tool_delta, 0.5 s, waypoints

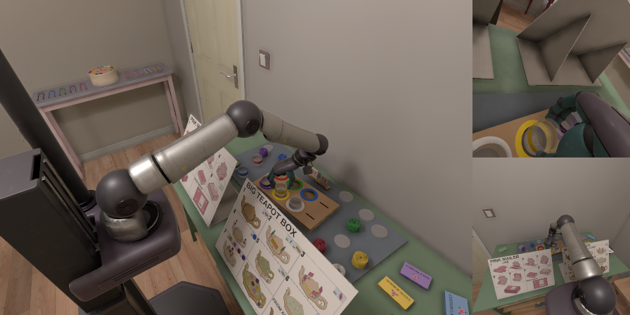R 135 741 728, 0 100 0, -98 0 22, 42, tips 15 18 124, 24 76 125, 6 74 125, -10 43 56, -22 42 51. Base. Camera 816, -4 62 78, 100 7 0

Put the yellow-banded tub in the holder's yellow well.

R499499519500500500486t501513497i499493499m500494498r500500500l501499501 B500500500
